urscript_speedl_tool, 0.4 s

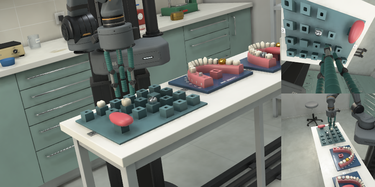R -98 342 1049, 0 100 0, 7 0 -100, 35. Base. Camera 390, -5 32 94, 99 14 0

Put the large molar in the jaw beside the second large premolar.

speedl(in_tool([-0.002, 0.000, 0.049, 0.00, 0.00, 0.00]), a=5)
rq_move(185)
set_base([0.000, 0.000, 0.000])
